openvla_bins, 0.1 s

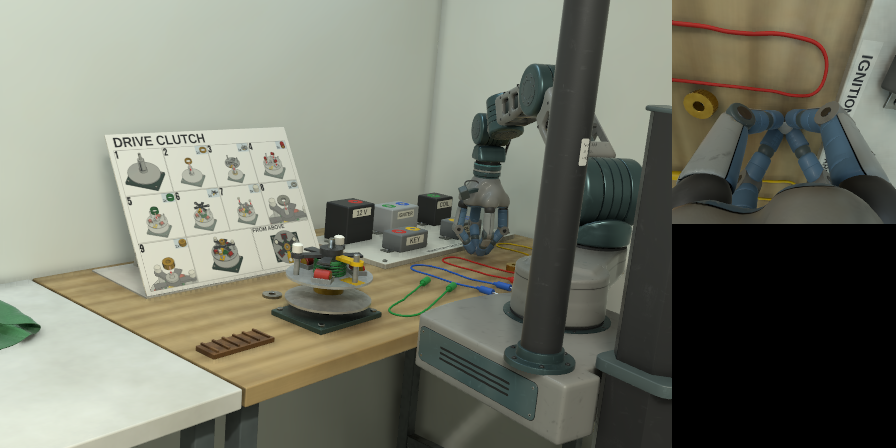R 315 51 1916, -7 97 23, -14 -24 96, 11, tips 0 -14 157, 16 0 157, 0 17 157, -15 0 157. Base. Camera 1315, 7 -97 -23

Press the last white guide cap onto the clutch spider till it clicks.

123 122 118 130 129 128 0 128 128 128 128 128 128 128 128 128 128 128 128 128 128 128
